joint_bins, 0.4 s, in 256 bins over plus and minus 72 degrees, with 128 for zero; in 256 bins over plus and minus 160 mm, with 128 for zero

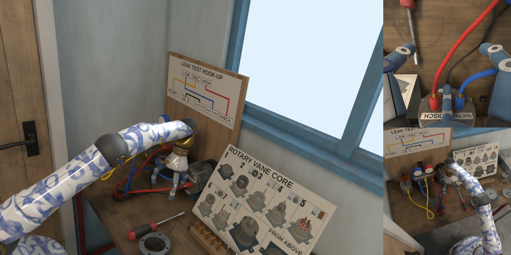R joints 17 54 26 50 -18 93 -47, 610 -53 880, -23 5 -97, 64 76 -11, 112, tips 0 -66 147, 58 34 147, -52 30 148. Torso joints 419. Base. Camera -35 -638 1536, 72 56 -41, 65 -75 10

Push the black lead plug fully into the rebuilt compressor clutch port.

128 129 128 127 128 128 128 239 128 128 128 127 127 128 124 131 125 128 128 128 128
